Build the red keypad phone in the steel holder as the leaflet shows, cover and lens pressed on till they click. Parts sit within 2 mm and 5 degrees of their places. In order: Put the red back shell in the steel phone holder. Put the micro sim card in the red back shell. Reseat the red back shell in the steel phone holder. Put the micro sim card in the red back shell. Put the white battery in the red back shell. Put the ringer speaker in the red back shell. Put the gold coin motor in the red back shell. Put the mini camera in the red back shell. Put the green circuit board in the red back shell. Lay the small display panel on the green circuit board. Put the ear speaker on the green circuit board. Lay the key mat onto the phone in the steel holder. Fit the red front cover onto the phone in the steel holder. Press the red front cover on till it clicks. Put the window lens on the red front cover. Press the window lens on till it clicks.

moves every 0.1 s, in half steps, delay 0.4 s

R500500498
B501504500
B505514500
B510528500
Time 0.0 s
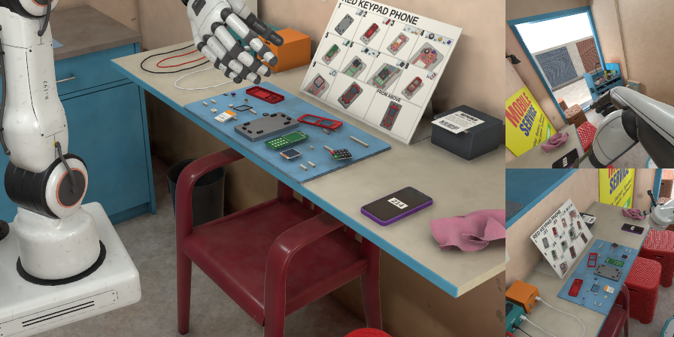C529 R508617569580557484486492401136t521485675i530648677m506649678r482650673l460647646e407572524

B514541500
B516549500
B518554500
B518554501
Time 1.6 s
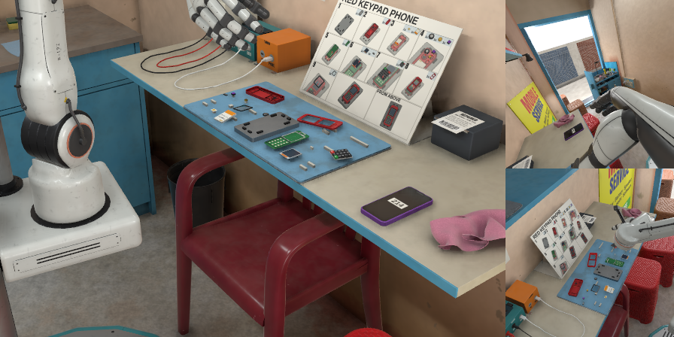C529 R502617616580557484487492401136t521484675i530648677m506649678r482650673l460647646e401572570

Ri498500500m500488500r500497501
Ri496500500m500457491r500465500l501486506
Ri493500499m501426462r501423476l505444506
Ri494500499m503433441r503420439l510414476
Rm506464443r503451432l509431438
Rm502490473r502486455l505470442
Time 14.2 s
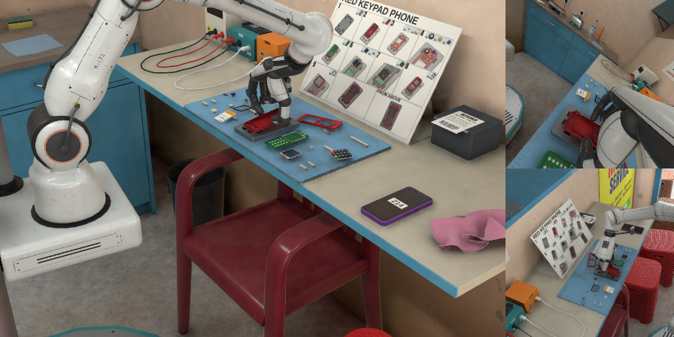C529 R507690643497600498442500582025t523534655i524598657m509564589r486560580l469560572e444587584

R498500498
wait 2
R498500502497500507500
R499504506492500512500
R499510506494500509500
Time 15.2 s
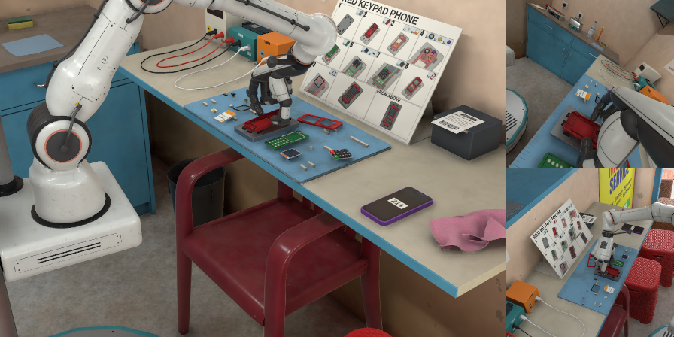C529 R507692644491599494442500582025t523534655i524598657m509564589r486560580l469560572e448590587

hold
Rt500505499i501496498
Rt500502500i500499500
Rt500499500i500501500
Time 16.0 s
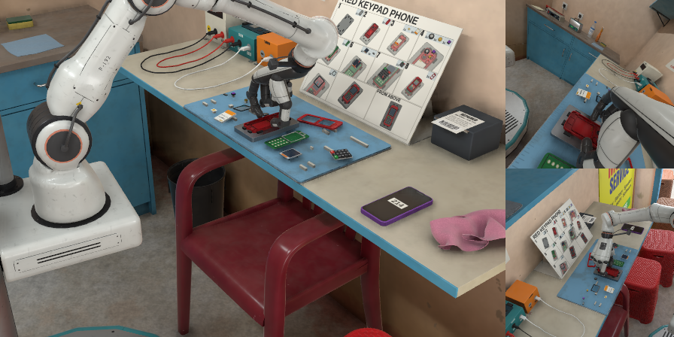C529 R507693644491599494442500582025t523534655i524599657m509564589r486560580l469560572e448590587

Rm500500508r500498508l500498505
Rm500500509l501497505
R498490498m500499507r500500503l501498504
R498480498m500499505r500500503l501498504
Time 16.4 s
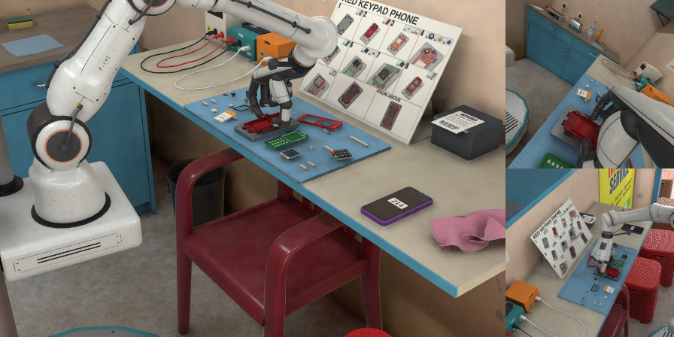C529 R507693644491599494442500582029t523532655i524602657m509563594r486558583l469558575e448590587

R500466498r500500503l501500503
R500458498m500500501r500500503l501500502
R500470498m500500501r500500503l500501502
hold
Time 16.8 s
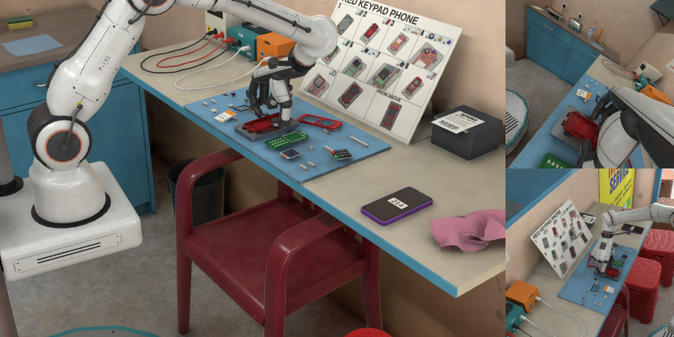C529 R507691644491599494442500582029t523531655i524602657m509562604r486557590l470555581e448589586

hold
R491494504503510495500t500503500i500497500
R481488508508520488500t501508500i501492500
R473486509511526484500t501511500i501489500
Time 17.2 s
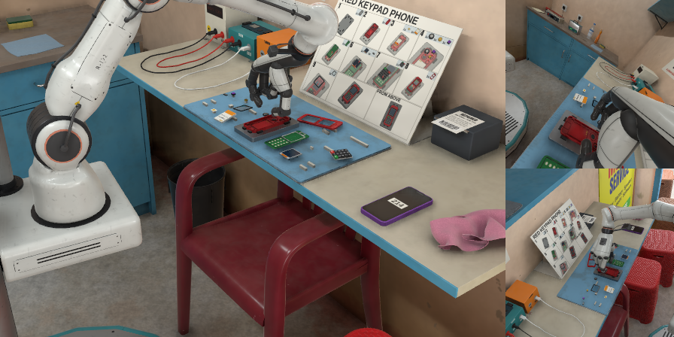C529 R507685644491599494442500582029t523531655i524602657m509562605r486557594l470555584e446588586

R473488509513528483500t501511500i501488500
R474490511515528485500t500509500i500493500
R472492512517530484500i501495500
R472494512518530486500t500505500i500496500
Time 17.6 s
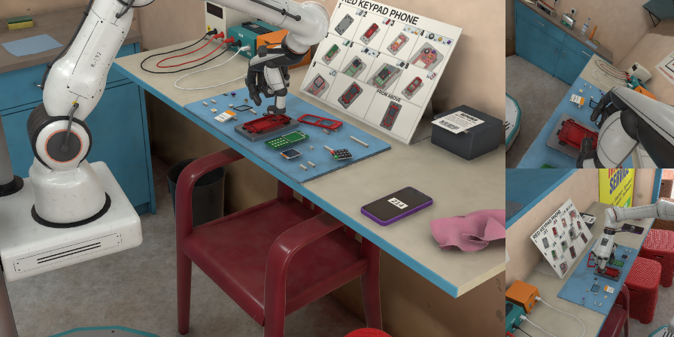C529 R504684646497600499453500588018t524538655i524594657m509562605r486557594l470556584e438582582

R471494510516530489500t500495499i501496499m500500499r500500499
R472496512517530491500t500497499i500498499m500500501r499500500
R472496512517532493500t500499499m500500501
R472496512516532497500t500504499i500498499m500500499r500500499l501500499
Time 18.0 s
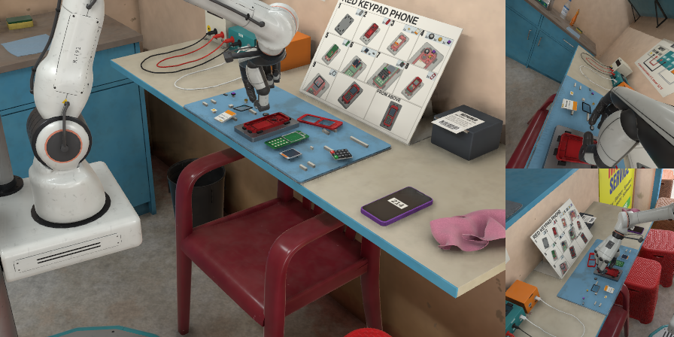C529 R499683649509599510473493596004t524548655i525586657m509562605r486557594l470556584e422576576

R472496514516532499500t500503500i500500501m500501500r501500500l501500500
R472498516515532501500i500499500
R472500516511532504500t500503500i500497499m500500498r500500498l500500499
R471500516509534506500t500500501i500499499m499500501r499500500l500500501
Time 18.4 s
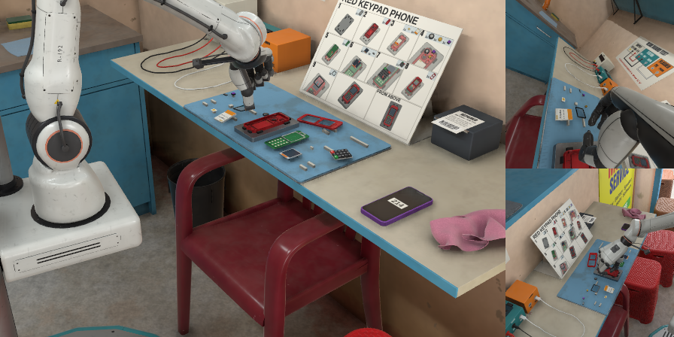C529 R494682653516597518496482598005t524546654i525584656m509561605r486557594l470556584e409572571

R472500516508532509500t500501500i500501500l500500501
R472500516507532513500m500500502
R473500518503532514500
R477500517498528513500
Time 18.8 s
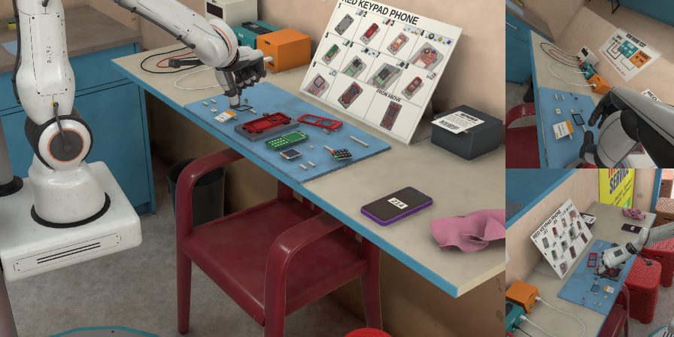C529 R488682657518596522522474594001t524549654i526582656m509562604r486557592l470556584e400572567

R481502516498524513500
R484500513498520511500
R487498509498516509500
R491496508497512507500
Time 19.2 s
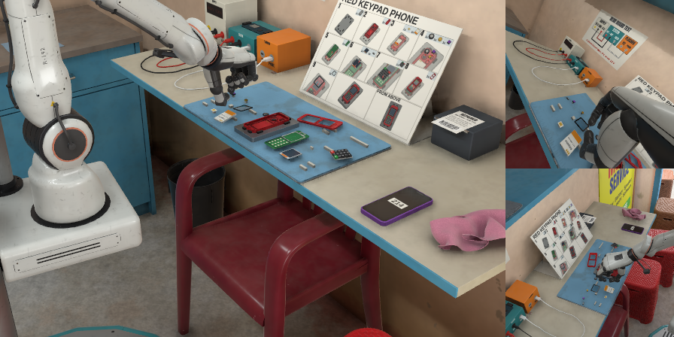C529 R482682661513597520546476586002t524550654i526584656m509562606r486557594l470556585e395572564

R491498508497510507500
R491500508497510507500
R491500508497512507500
R491500508497512507500
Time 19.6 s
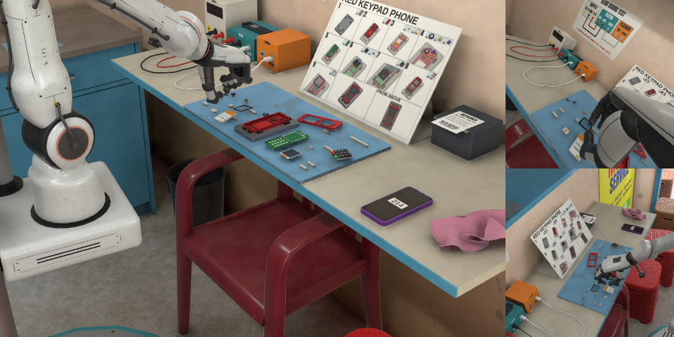C529 R479683663508598517558482579002t524550654i526584656m509562606r486557594l470556585e395572563

R491500508497510507500
R491502508497510507500
R491502508495510507500
R489504508493512507500
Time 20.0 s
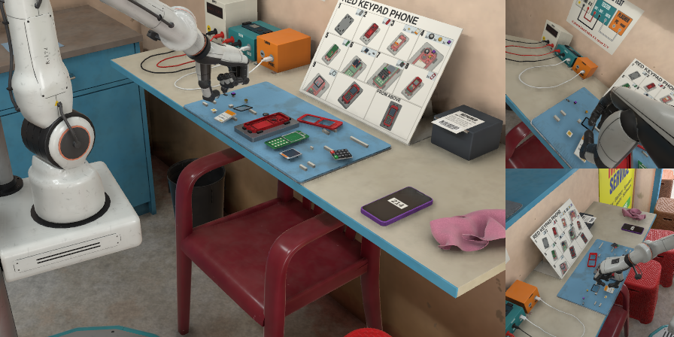C529 R477683665505599513566487574002t524550654i526584656m509562606r486557594l470556585e396572563

R486508511491518508500
R486514513490522510500
R492522510491516508500
R496528503496508503500
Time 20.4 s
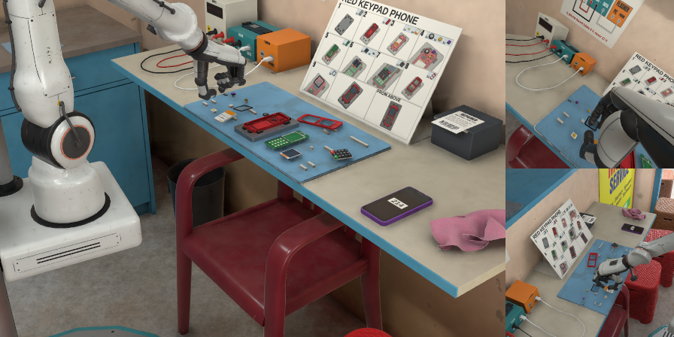C529 R475684667500600509572493569002t524550654i526584656m509562606r486557594l470556585e397572565

R498522498
hold
R500500498
hold
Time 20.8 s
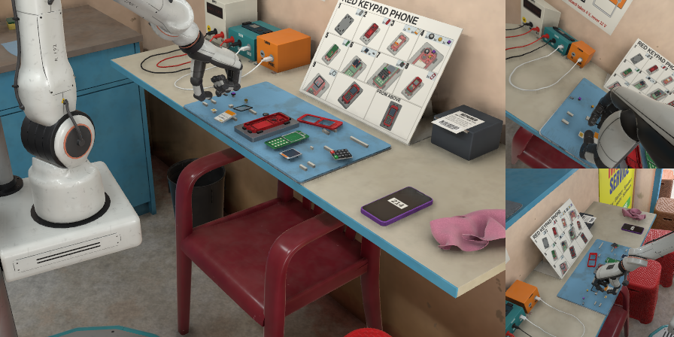C529 R473689669496600504581501559002t524550654i526584656m509562606r486557594l470556585e401572570

hold
R500506498
R500518498
R500524498
R500522500
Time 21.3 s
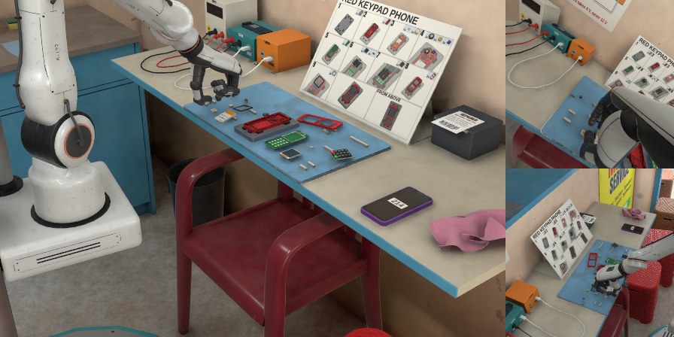C529 R472690669496600504581501559002t524550654i526584656m509562606r486557594l470556585e401572570

R500516498
R500512498
hold
hold
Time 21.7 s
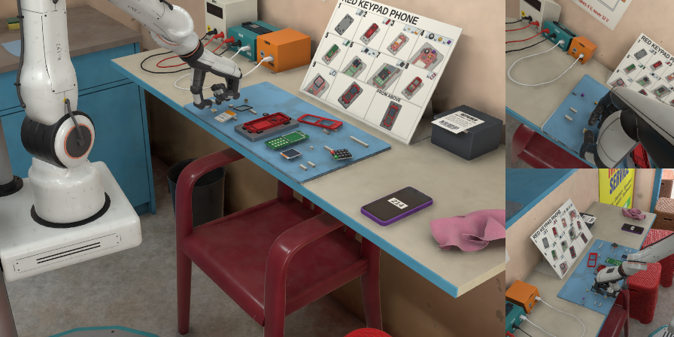C529 R472694669496600504580501559002t524550654i526584656m509562606r486557594l470556585e403572573

hold
Rt500504500i500496500
Rt500505500
Ri500495500
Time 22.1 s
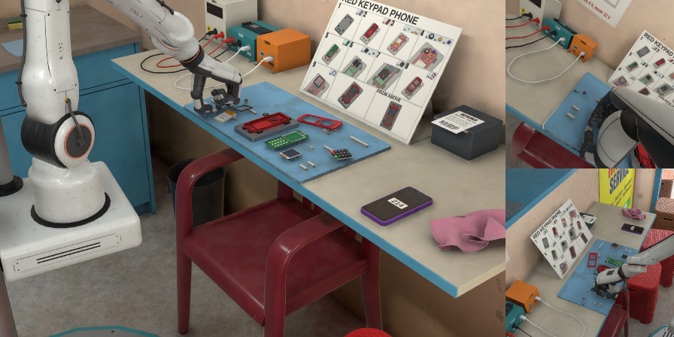C529 R472697669496600504580501559002t524550654i526584656m509562606r486557594l470556585e404572574

Rt500503500i501495500
Rt500498500i501495500
Ri501495500
Rt500500499i500500499m500500499r500500499l500500499
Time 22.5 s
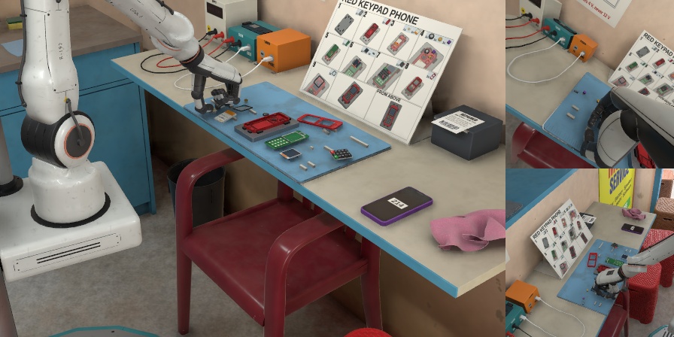C529 R472697669496600504581501559000t524554654i526580657m509561606r486557594l470556585e404572573

Rm500500497r500500498l500500498
Rr500500497
R500492498t500502500i500499500m500500497l501500498
R500484498
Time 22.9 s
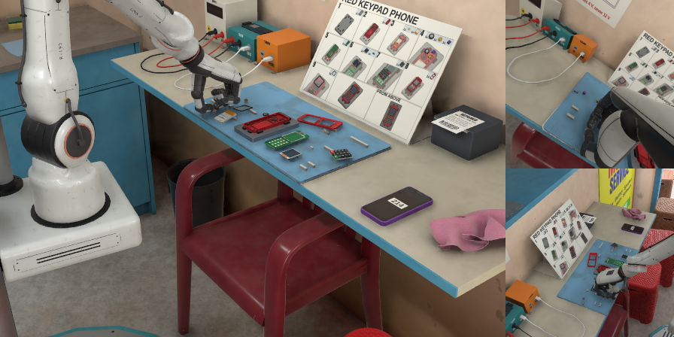C529 R473696669496600504580501559000t524552654i527576657m509561605r486557593l470556585e404572573

R500476498
R500476498
Rr500501499
hold
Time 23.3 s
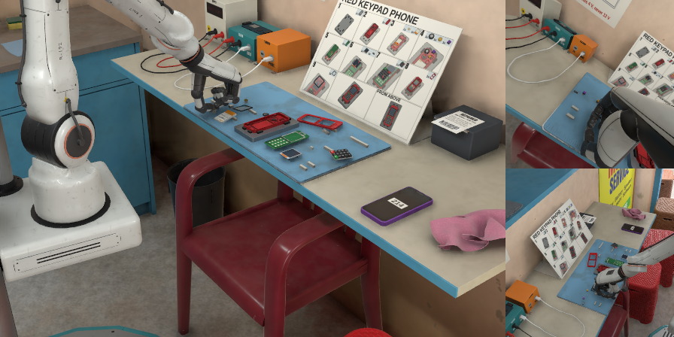C529 R473695669496600504581500559000t524553654i527577657m509562602r486557591l470556582e403572573

hold
hold
hold
hold
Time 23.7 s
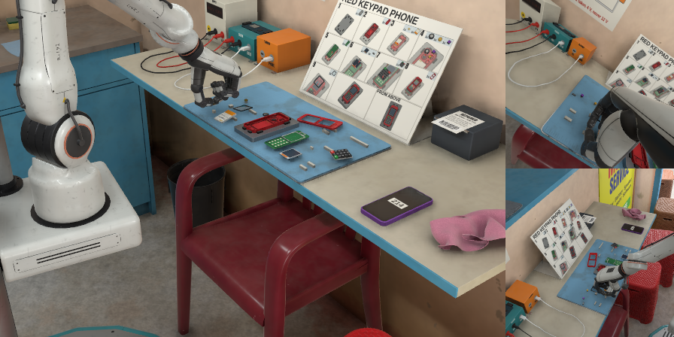C529 R472692669496600504581501559000t524554654i527577657m509562601r486558590l470556582e402572571

R502498498
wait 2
R501500496505500505500
R503502493512500510500
R504502491514502511500
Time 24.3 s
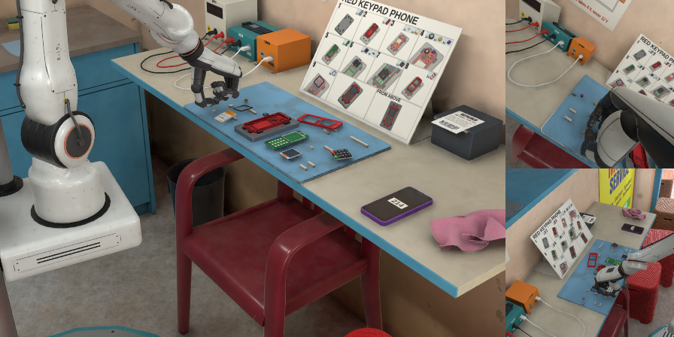C529 R473692669496600504581501559000t524554654i527577657m509562601r486558590l470556582e402572571

R506502491514502509500
R504502491512502508500
R505500493512502508500
R504500491512502508500
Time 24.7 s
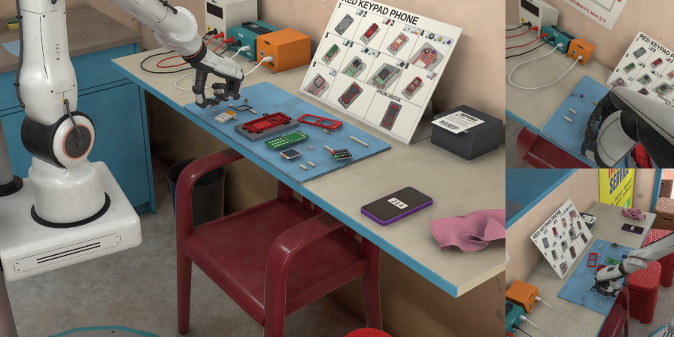C529 R473693668490599511581502559000t524554654i527577657m509562601r486558590l470556582e402572570

R504500491512502508500
R504500491512502510500
R508500488514502511500
R507502484517502513500
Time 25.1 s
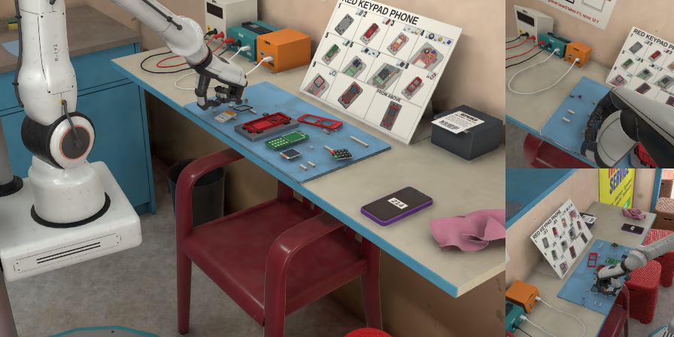C529 R473693667484597520581501558000t524554654i527577657m509562601r486558590l470556582e402572570

R508504486514502511500
R505514493509502506500
R503524495
R501522496
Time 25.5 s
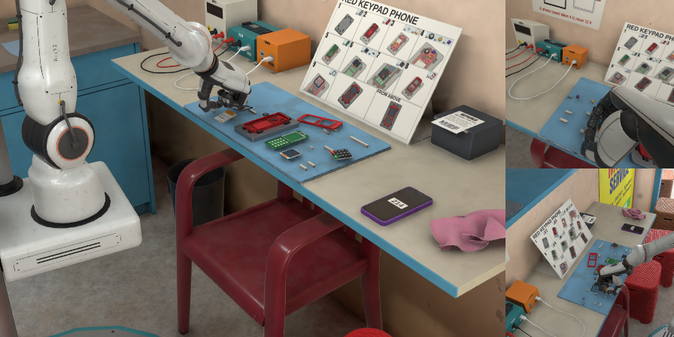C529 R474693666476592530582502558000t524554654i527577657m509562601r486558590l470556582e403572570

R500512498
R498504498
hold
Rt500501500i500500501
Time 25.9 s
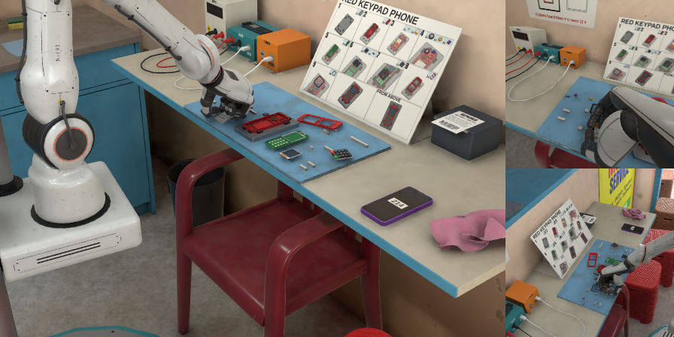C529 R475697665474590534582502557000t524554654i527577657m509562601r486558590l470556582e407572572

Rt500499500i500501500
Rt500498500i500502500
Rt500497500i500503500
R500500498t500496500i499503500
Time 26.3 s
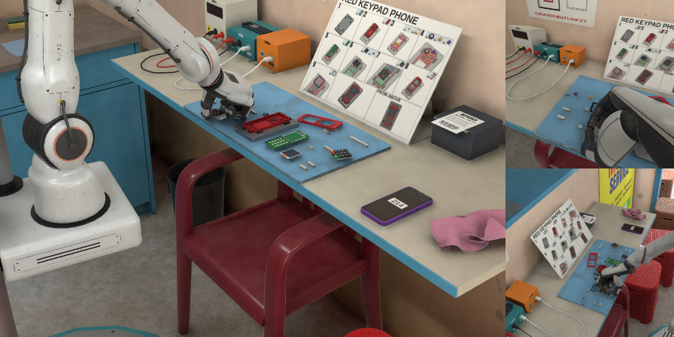C529 R475698665474590534582502557000t524554654i527577657m509562601r486558590l470556582e407572573

Rt500495500i499503500
Rt500495500i499503500
Rt500496501i500503501
Ri500503501
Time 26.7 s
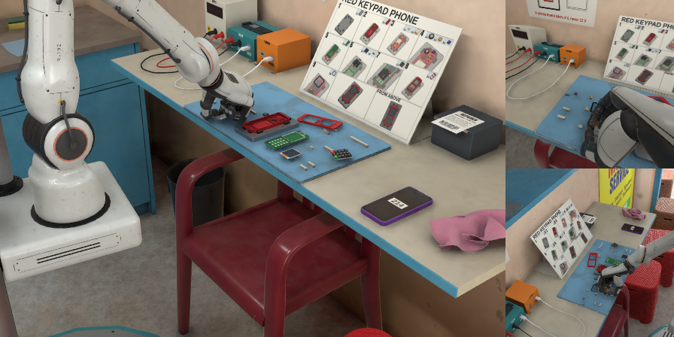C529 R475698665474590534582502557000t524552654i527580656m509562601r486558590l470556582e407572573

hold
hold
R500494500t500500501
R500490500498500500500
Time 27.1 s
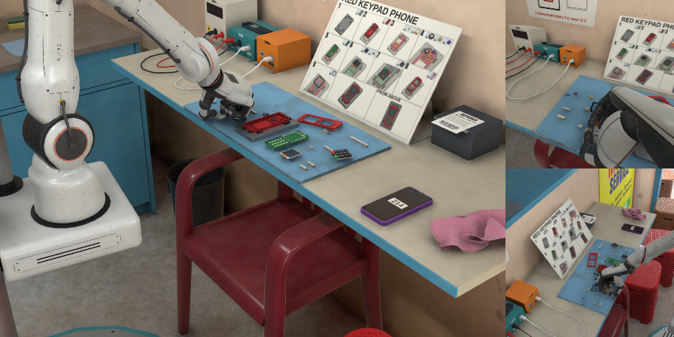C529 R475698665474590534582502557003t525547654i526582656m509562601r486558590l470556582e407572573

R498486500493500493500t500502500m500500501r500500501l500500501
R498486498487498488500t500503500m500500502r500500502
R498486500485498485500m500500502l500500502
R498490500485498487500m500500502r500500502
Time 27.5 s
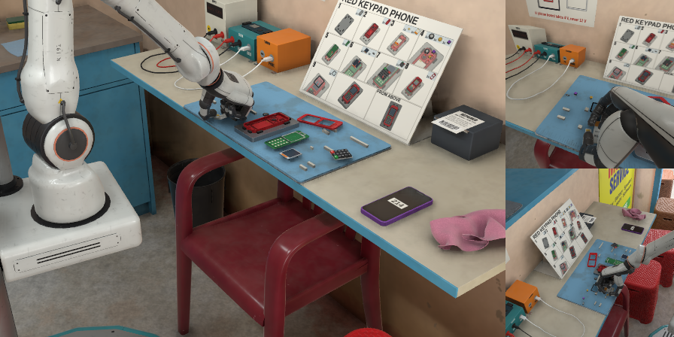C529 R475697665474591534582503557004t524547655i526583657m509562601r486558590l470556582e406572572

R498490502490498490500m500500502
R500492500492500491500r500499501l501500501
R498494500492500491500
R498494500492498491500i499500500r500500501
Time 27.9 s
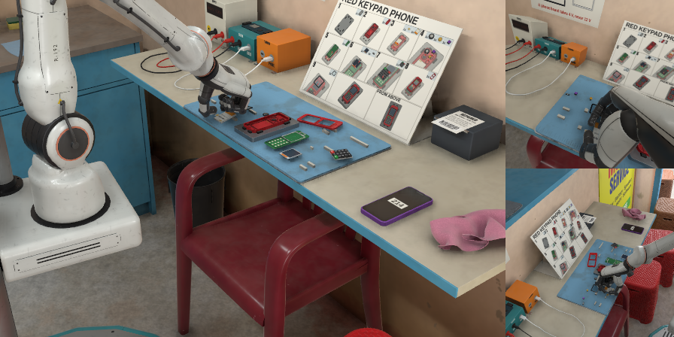C529 R475695665483596523582501558001t525550655i526584657m509561604r486558592l469556584e403572570

R498494500490498492500
R498494500490498492500
R496492501490498492500
R496492501490498492500
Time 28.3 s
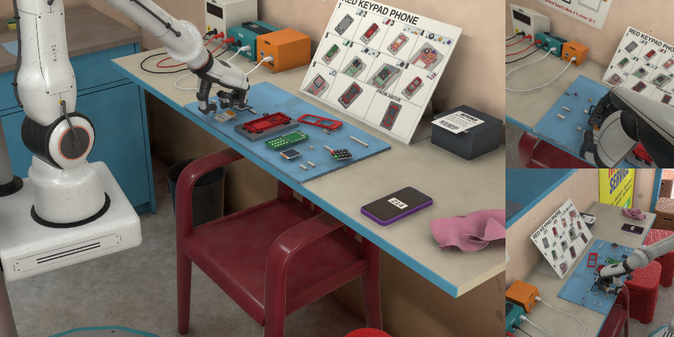C529 R475694665489598517581499558001t525550655i526584657m509561605r486557593l470556584e401572569

R498492500490500490500
R502496500492500491500
hold
hold
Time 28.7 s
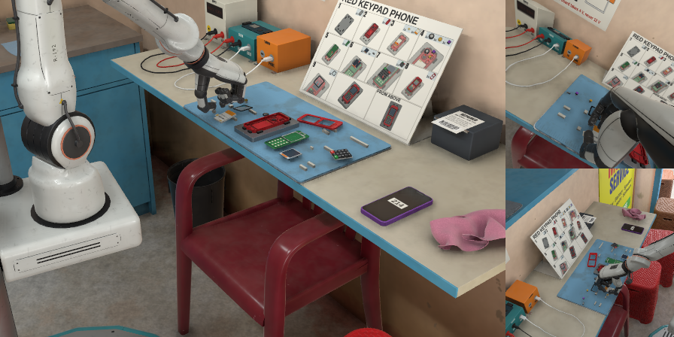C529 R475693665496599510581498559001t525550655i525584657m509561605r486557594l470556585e400572568

hold
R497504496500492502500
R497512496500484502500
R501514496500482500500
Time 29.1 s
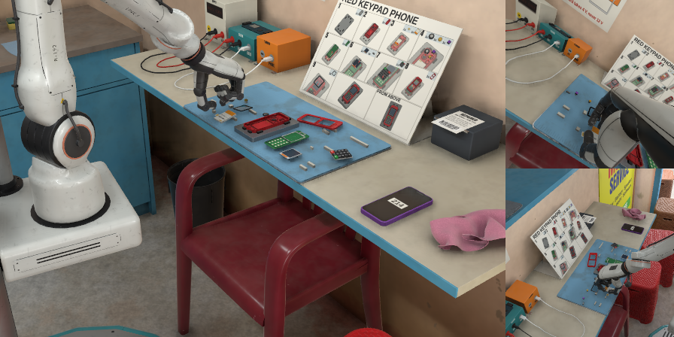C529 R476692665500600506581496559001t525550655i525584657m509561605r486557594l470556585e400572569

R502514498500486500500
R500516498502494500500
R500516498
R500512498
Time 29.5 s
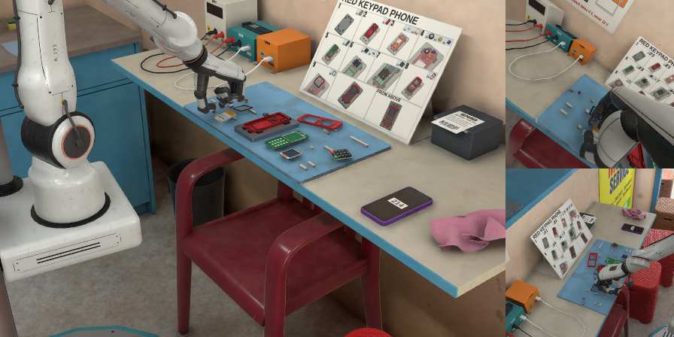C529 R475695664498600506574497567001t525550655i525584657m509561605r486557594l470556585e401572570

R500506500
hold
hold
R500502498t500503500i500496500
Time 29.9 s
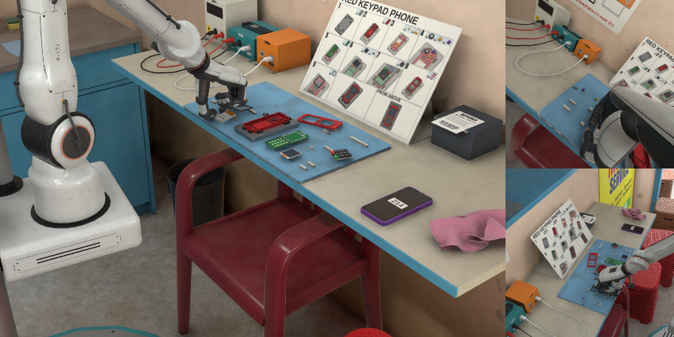C529 R475698664498600507572497569001t525550655i525584657m509561605r486557594l470556585e403572571

Rt500505500i501495500
Ri501495500
Rt500504500i501495500
Rt500500499i500499499r500500499
Rm499500498r500500498l500500498
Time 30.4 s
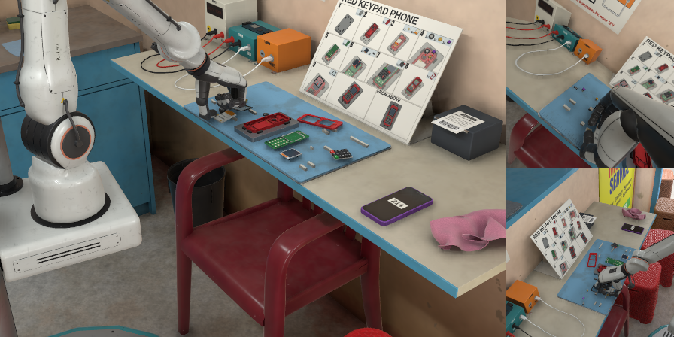C529 R475698665498600507572497569000t524551655i525582657m509561605r486557594l470556585e403572572

Rr500500497
Rm500500497l500500498
hold
hold
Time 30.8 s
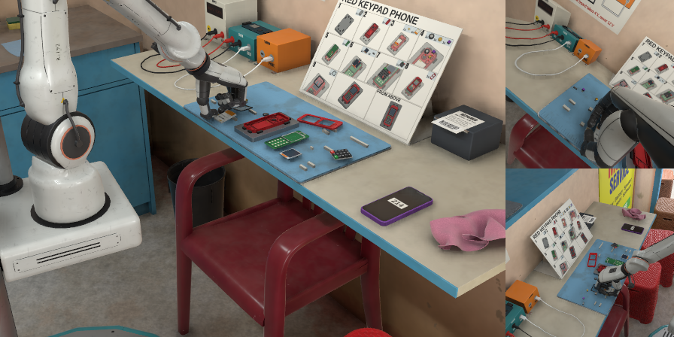C529 R475698665498600507573497569000t524553655i526580657m509561605r486557593l470556585e403572572

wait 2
R499498496
R499496496
R500492498
R500484500r500501499l501500499
R500480500
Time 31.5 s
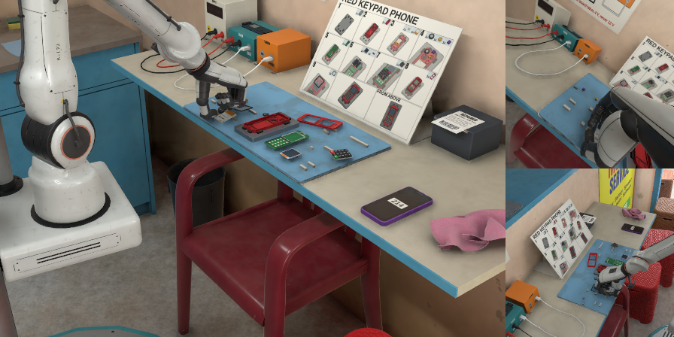C529 R475698664498600507573497569000t524553654i526580656m509562602r486557591l470556582e403572572

R500486498
hold
hold
R500496500
